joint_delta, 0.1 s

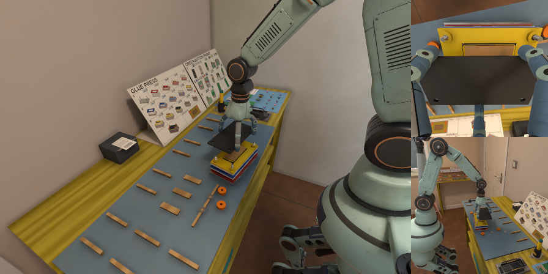R joints 7 9 121 2 40 -59, 375 -45 143, 2 0 -100, 63 78 1, 128, tips 0 -71 148, 61 33 148, -66 37 147. Torso joints 243. Base. Camera 160 536 575, 43 -70 -58, -87 -49 -5

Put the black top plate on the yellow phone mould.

R476489543499472524485t500504501i492500501m512493503
